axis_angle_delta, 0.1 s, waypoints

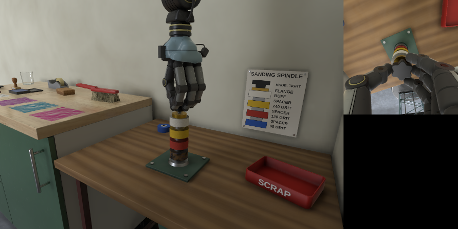R 772 2 204, -1 0 -100, -22 -98 1, 38, tips 0 -29 176, 30 19 176, 0 32 179, -30 19 177. Base. Camera 343 -402 335, 67 68 -28, 71 -70 0

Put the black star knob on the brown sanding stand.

position: -0.1 -0.1 0.1; rotation: 0.02 0.01 1.00 30.5; gripper: 2.4; thumb: 0.0 1.4 -0.5; index: 0.0 -0.2 0.0; middle: 0.0 -1.3 -0.3; ring: 0.0 -0.1 0.0
base: 0.0 0.0 -0.1
